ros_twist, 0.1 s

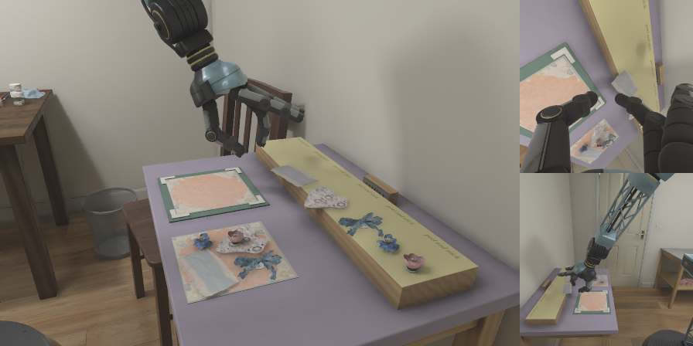R 762 105 104, 46 -13 -88, 84 -26 48, 29, tips 0 -27 176, 30 118 163, 0 25 178, -30 125 157. Base. Camera 708 -638 373, 10 90 -42, 99 -10 1

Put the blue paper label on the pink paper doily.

twist: {linear: {x: 0.021, y: 0.018, z: -0.015}, angular: {x: -0.08, y: -0.11, z: -0.45}}
gripper: {position: 0.030}
thumb: {thumb_x: 0.000, thumb_y: 0.000, thumb_z: 0.000}
index: {index_x: 0.000, index_y: 0.000, index_z: 0.000}
middle: {middle_x: 0.000, middle_y: 0.000, middle_z: 0.000}
ring: {ring_x: 0.000, ring_y: 0.000, ring_z: 0.000}
cmd_vel: {linear: {x: 0.000, y: 0.000}, angular: {z: 0.00}}
